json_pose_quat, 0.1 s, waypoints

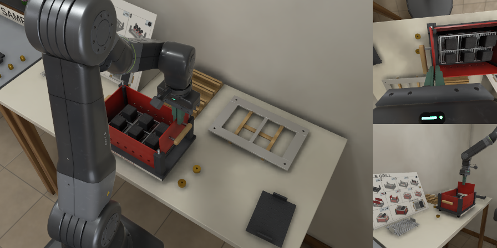R 451 24 188, 0 0 -100, -1 100 0, 3. Base. Camera -95 -343 984, 53 33 -78, 55 -84 2
{"arm": {"position": [0.451, 0.024, 0.188], "rotation": [0.001, -0.005, 1.000, 0.001], "gripper": 0.003}, "base": [0.000, 0.000, 0.000]}

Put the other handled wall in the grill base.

{"arm": {"position": [0.451, 0.024, 0.167], "rotation": [0.003, -0.005, 1.000, -0.001], "gripper": 0.000}}
